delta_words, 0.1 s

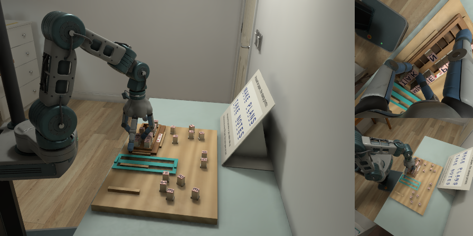R -134 566 1014, 0 100 0, 99 0 -12, 18, tips 0 -19 158, 121 0 141, 0 18 157, -121 0 141. Base. Camera 635, 1 43 90, 100 -3 0

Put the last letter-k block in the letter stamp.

R up 1 tipaway 0 open 1t500500500i500500500m500501501r500500500 B500500500
